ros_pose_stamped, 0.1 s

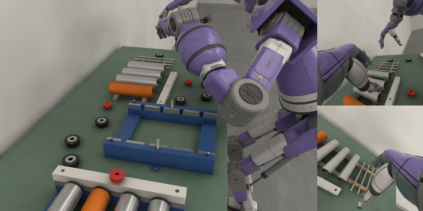R 462 -169 1036, -1 -1 -100, 100 0 -1, 96, tips 15 -12 123, 21 106 124, 4 106 125, -13 107 122. L 423 106 1053, 5 -54 -84, -62 65 -45, 55, tips 15 -12 125, 21 -82 125, 4 -82 126, -12 -83 122. Base. Camera 267 1057 1345, 18 -84 -51, -98 -22 1
right_pose: {position: {x: 0.4622, y: -0.1693, z: 1.0359}, orientation: {x: -0.707, y: -0.707, z: 0.007, w: 0.002}}
right_gripper: {position: 0.0960}
right_thumb: {thumb_x: 0.0150, thumb_y: -0.0121, thumb_z: 0.1231}
right_index: {index_x: 0.0211, index_y: 0.1057, index_z: 0.1242}
right_middle: {middle_x: 0.0040, middle_y: 0.1064, middle_z: 0.1253}
right_ring: {ring_x: -0.0125, ring_y: 0.1067, ring_z: 0.1216}
left_pose: {position: {x: 0.4232, y: 0.1064, z: 1.0528}, orientation: {x: 0.320, y: -0.905, z: 0.272, w: 0.071}}
left_gripper: {position: 0.0549}
left_thumb: {thumb_x: 0.0146, thumb_y: -0.0122, thumb_z: 0.1246}
left_index: {index_x: 0.0210, index_y: -0.0821, index_z: 0.1254}
left_middle: {middle_x: 0.0040, middle_y: -0.0820, middle_z: 0.1258}
left_ring: {ring_x: -0.0124, ring_y: -0.0827, ring_z: 0.1216}
base: {forward: 0.0000, left: 0.0000, turn_left: 0.000}

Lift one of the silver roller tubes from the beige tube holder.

right_pose: {position: {x: 0.4581, y: -0.1714, z: 1.0354}, orientation: {x: -0.708, y: -0.707, z: 0.000, w: 0.001}}
right_thumb: {thumb_x: 0.0149, thumb_y: -0.0120, thumb_z: 0.1231}
right_index: {index_x: 0.0211, index_y: 0.1056, index_z: 0.1243}
right_middle: {middle_x: 0.0039, middle_y: 0.1063, middle_z: 0.1253}
right_ring: {ring_x: -0.0126, ring_y: 0.1067, ring_z: 0.1216}
left_pose: {position: {x: 0.4408, y: 0.0667, z: 1.0305}, orientation: {x: 0.269, y: -0.925, z: 0.263, w: 0.051}}
left_gripper: {position: 0.0550}
left_thumb: {thumb_x: 0.0147, thumb_y: -0.0119, thumb_z: 0.1247}
left_index: {index_x: 0.0210, index_y: -0.0821, index_z: 0.1261}
left_middle: {middle_x: 0.0041, middle_y: -0.0822, middle_z: 0.1258}
left_ring: {ring_x: -0.0125, ring_y: -0.0826, ring_z: 0.1216}
base: {forward: -0.0001, left: 0.0000, turn_left: 0.000}
